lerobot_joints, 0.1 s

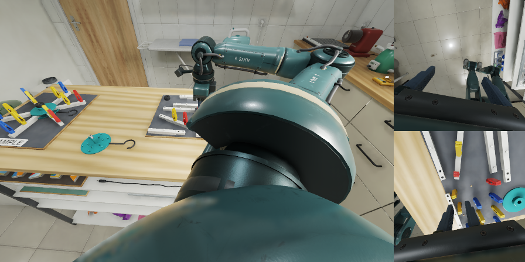R joints 87 114 -83 122 -87 92 -8, 245 -497 116, 1 0 -100, 28 -96 1, 27. L joints 123 86 -107 136 -77 99 -129, 292 320 165, 0 0 -100, 0 -100 0, 110. Torso joints 407. Base. Head -65 45. Camera 64 -74 458, 30 -64 -70, -90 -43 0
{"right_j1.pos": 86.9, "right_j2.pos": 113.9, "right_j3.pos": -83.4, "right_j4.pos": 122.2, "right_j5.pos": -87.2, "right_j6.pos": 91.7, "right_j7.pos": -8.0, "right_grip.pos": 25, "left_j1.pos": 122.8, "left_j2.pos": 85.5, "left_j3.pos": -107.0, "left_j4.pos": 135.5, "left_j5.pos": -76.9, "left_j6.pos": 99.0, "left_j7.pos": -129.3, "left_grip.pos": 100, "t1.pos": 407.1, "forward.pos": 0.0, "left.pos": 0.0, "turn_left.pos": 0.0, "pan.pos": -64.6, "tilt.pos": 44.8}

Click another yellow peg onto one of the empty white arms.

{"right_j1.pos": 85.8, "right_j2.pos": 121.1, "right_j3.pos": -85.7, "right_j4.pos": 126.0, "right_j5.pos": -88.0, "right_j6.pos": 88.5, "right_j7.pos": -16.5, "right_grip.pos": 25, "left_j1.pos": 122.8, "left_j2.pos": 85.4, "left_j3.pos": -107.0, "left_j4.pos": 135.4, "left_j5.pos": -76.9, "left_j6.pos": 98.9, "left_j7.pos": -129.3, "left_grip.pos": 100, "t1.pos": 407.0, "forward.pos": 0.0, "left.pos": 0.1, "turn_left.pos": 0.0, "pan.pos": -64.6, "tilt.pos": 44.8}
